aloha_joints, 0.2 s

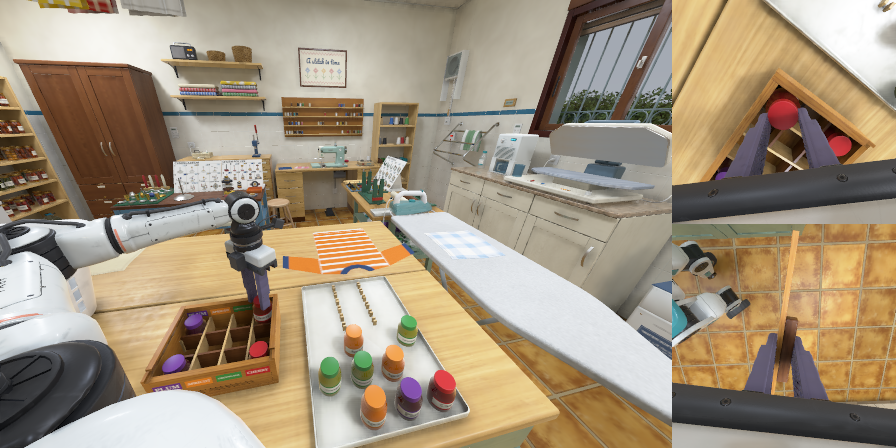R joints 147 64 -118 118 121 -101 4, 339 -300 296, 0 -1 -100, 73 -69 0, 19. L joints 87 102 -86 109 91 -91 19, 305 531 117, 0 0 -100, 21 -98 0, 38. Torso joints 390. Base. Head 46 25. Camera 135 66 543, 63 65 -42, 72 -70 0
[1.525, 1.780, -1.498, 1.904, 1.591, -1.597, 0.332, 0.30, 2.573, 1.122, -2.068, 2.052, 2.119, -1.770, 0.063, 0.15, 0.390, 0.000, 0.000, 0.000, 0.798, 0.429]

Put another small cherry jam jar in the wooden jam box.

[1.482, 1.782, -1.547, 1.907, 1.568, -1.504, 0.332, 0.01, 2.573, 1.122, -2.067, 2.052, 2.120, -1.771, 0.063, 0.00, 0.390, 0.000, 0.000, 0.000, 0.795, 0.430]
